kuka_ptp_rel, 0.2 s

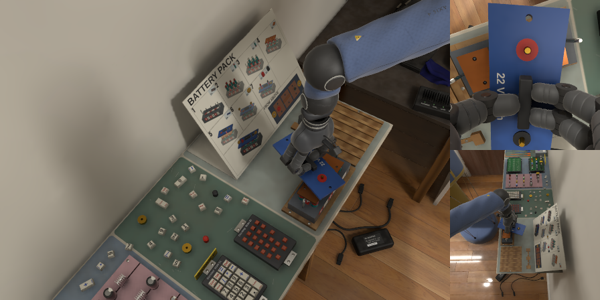R joints 100 24 -112 107 -69 3 73, 710 -38 120, 1 2 -100, -15 99 2, 8, tips 0 -16 158, 15 14 160, -15 15 159. Torso joints 759. Base. Camera 227 318 1092, 53 -15 -83, -40 -91 -9

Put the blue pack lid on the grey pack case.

PTP_REL {A1 -0.94, A2 0.96, A3 1.42, A4 1.47, A5 -1.56, A6 -1.61, A7 17.05}
GRIP(0.0)
